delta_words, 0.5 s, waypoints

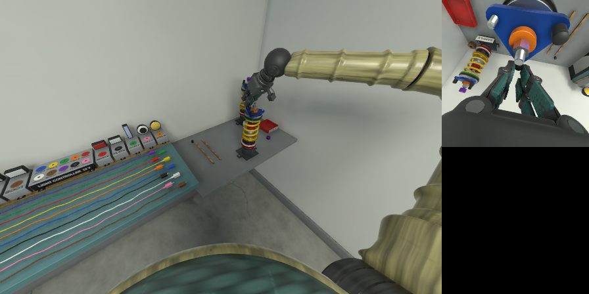R 129 307 681, -26 80 54, -89 1 -45, 14. Base. Camera 1342, 0 67 74, 100 0 0

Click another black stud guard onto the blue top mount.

R up 5 tipaway 0 close 13 B500500500
